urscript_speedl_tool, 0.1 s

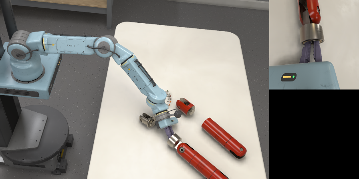R 243 1282 880, 37 47 -80, -64 -50 -59, 10. Base. Camera 1317, 5 74 67, 100 -6 0

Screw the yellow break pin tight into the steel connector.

speedl(in_tool([0.011, 0.003, 0.020, 0.09, 0.12, 0.11]), a=5)
rq_move(211)
set_base([0.000, 0.000, 0.00])
